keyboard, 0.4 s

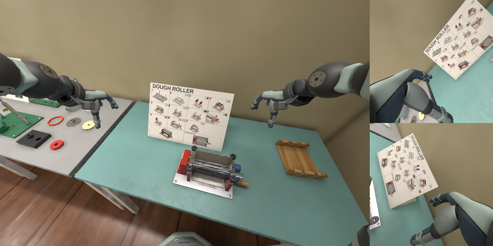R 262 308 340, 1 100 0, -18 1 98, 78, tips 12 -6 104, 20 85 105, 5 84 106, -8 34 55. L -262 307 337, 0 100 0, -16 0 -99, 81, tips 12 9 104, 20 -88 105, 5 -88 106, -8 -34 55. Base. Camera 1479, 0 71 70, 100 0 0

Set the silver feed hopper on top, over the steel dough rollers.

esc
